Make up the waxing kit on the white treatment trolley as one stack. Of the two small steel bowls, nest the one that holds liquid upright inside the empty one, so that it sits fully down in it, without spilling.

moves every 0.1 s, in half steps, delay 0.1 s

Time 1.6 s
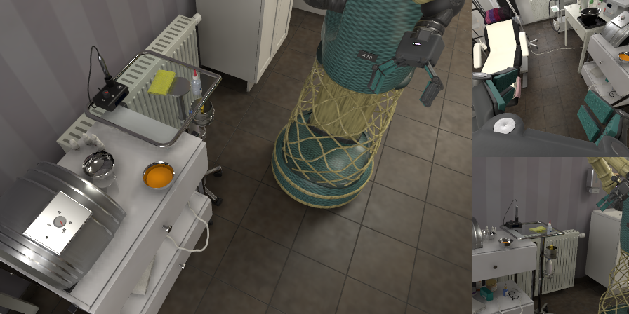C557 R596642385463561430435536567112e517551462

hold
R492502500
R480508498
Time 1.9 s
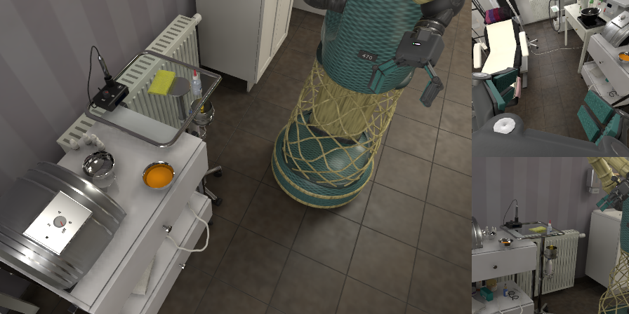C557 R596642385463561430435536567112e517551462

R458516495500498502500
R432526492502496504500
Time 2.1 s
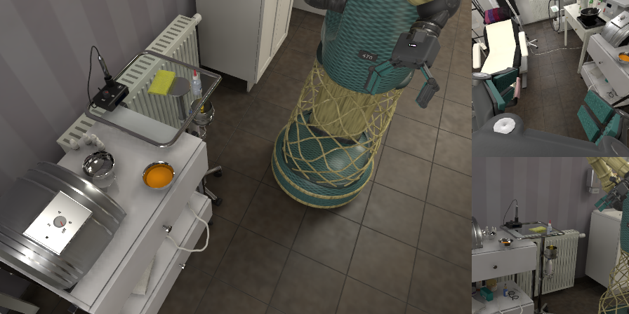C557 R593643384463561430434536566112e515552462

R410534492502496506500
R400536492502496506500
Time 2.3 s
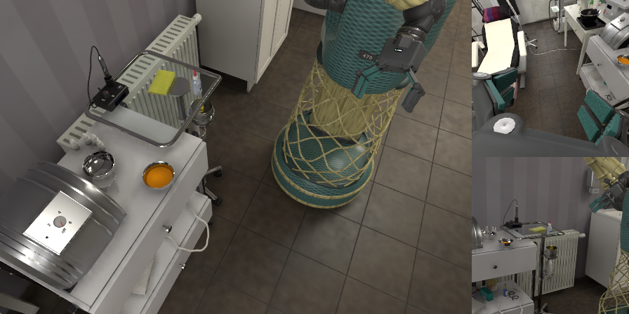C557 R584646383463561430433534566112e509554464

R398536490502496506500
R396538490504496508500
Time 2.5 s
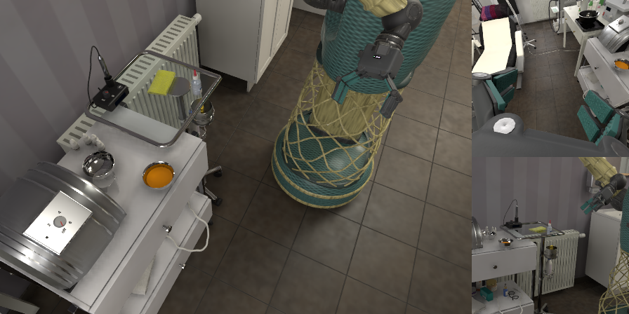C557 R573650382463561430431532565112e501559468

R396540490504496508500
R398540492502496508500
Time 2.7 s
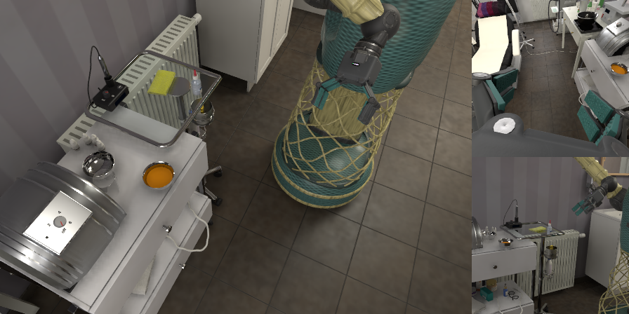C557 R562655381463561430429529564112e492564473

R398540494502494508500
R396540494504494510500
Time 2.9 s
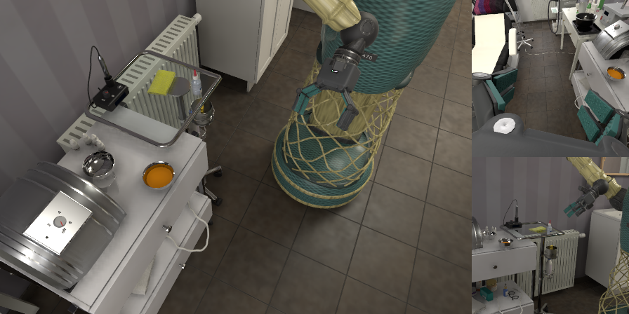C557 R551659380462560430427527562112e484569478

R396540494504496510500
R398540494504496510500
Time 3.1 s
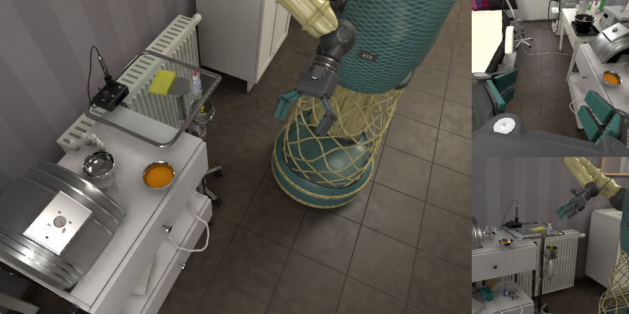C557 R539664379462560430424523561112e477575484

R398542496504494510500
R398542498502494508500
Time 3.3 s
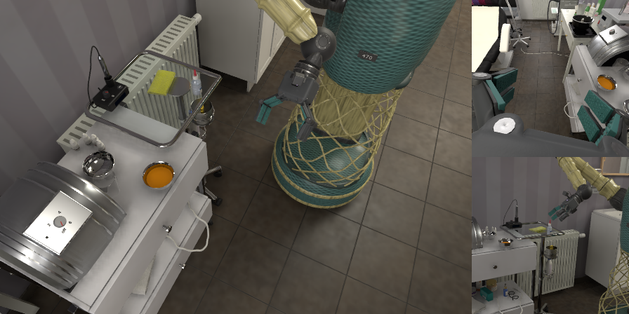C557 R528669379461560430422519560112e471580490

R398542498502494508500
R398544498504494510500
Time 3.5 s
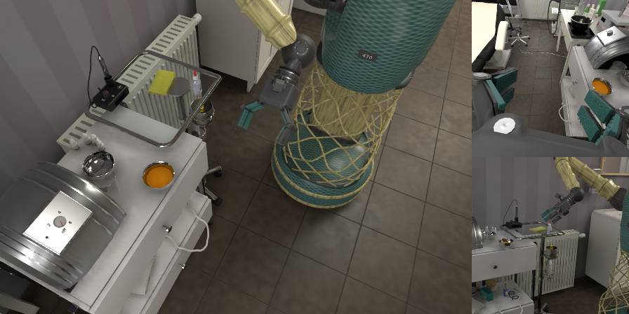C557 R516674378461559429420517558112e465586496

R398544498504494510500
R400544500504494508500
